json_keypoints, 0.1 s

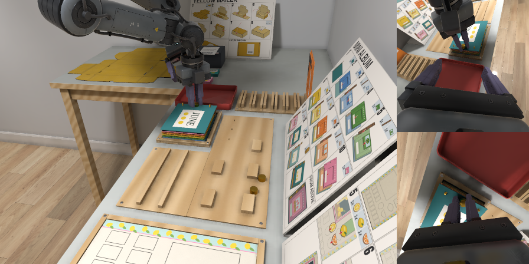R 295 -69 50, 1 1 -100, 100 4 1, 18. L 325 58 107, -14 -82 -55, -82 41 -40, 94. Base. Camera -50 -876 463, 34 79 -52, 90 -43 -5
{"right": {"points": [294.4, -69.5, 170.1, 276.3, -69.5, 50.0, 313.9, -68.1, 50.2]}, "left": {"points": [341.6, 156.2, 173.6, 278.7, 80.9, 84.0, 372.1, 34.4, 130.1]}, "base": [0.0, 0.0, 0.000]}

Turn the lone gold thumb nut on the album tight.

{"right": {"points": [292.6, -69.3, 169.8, 282.9, -69.6, 49.8, 302.9, -69.5, 49.8]}, "left": {"points": [340.9, 155.7, 173.4, 277.9, 80.4, 83.9, 371.3, 34.0, 129.9]}, "base": [-0.1, -0.1, 0.000]}
